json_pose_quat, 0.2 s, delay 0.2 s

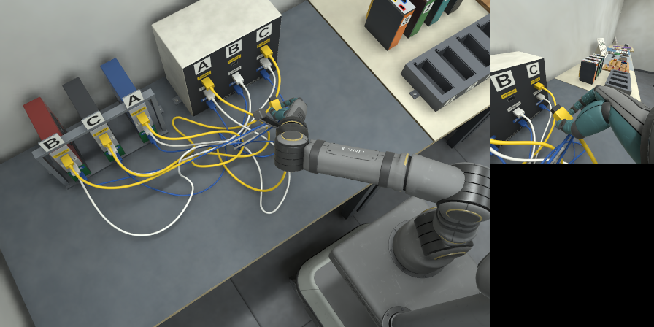R 483 159 196, 64 12 -76, 17 -99 -1, 6, tips 19 26 105, 13 52 105, 6 38 53. Base. Camera 85 501 1127, 32 -20 -92, -54 -84 0
{"arm": {"position": [0.483, 0.159, 0.196], "rotation": [0.034, -0.936, -0.078, -0.342], "gripper": 0.006, "thumb": [0.019, 0.026, 0.105], "index": [0.013, 0.052, 0.105], "middle": [0.006, 0.038, 0.053]}, "base": [0.000, 0.000, 0.000]}

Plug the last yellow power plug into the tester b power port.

{"arm": {"position": [0.484, 0.157, 0.198], "rotation": [0.033, -0.936, -0.079, -0.343], "gripper": 0.000, "thumb": [0.015, 0.056, 0.091], "index": [0.018, 0.027, 0.092], "middle": [0.006, 0.038, 0.052]}}
